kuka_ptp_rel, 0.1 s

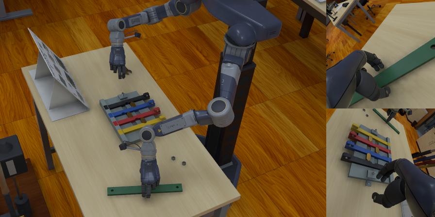R joints 69 53 -81 99 81 -77 -46, 439 -200 972, -1 0 -100, 36 93 0, 35, tips 14 22 124, 24 71 125, 7 71 126, -10 40 66, -22 39 59. L joints 42 71 -105 57 41 -71 103, 591 410 867, 0 1 -100, -36 -93 0, 49, tips 15 -15 124, 24 -78 125, 6 -79 125, -10 -41 66, -21 -39 60. Torso joints 664. Base. Camera 1056 1321 2307, -36 -63 -69, -89 45 5

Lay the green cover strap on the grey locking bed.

L: PTP_REL {A1 -0.07, A2 -0.06, A3 0.02, A4 -0.13, A5 -0.02, A6 0.05, A7 -0.02}
L: GRIP(48.7)
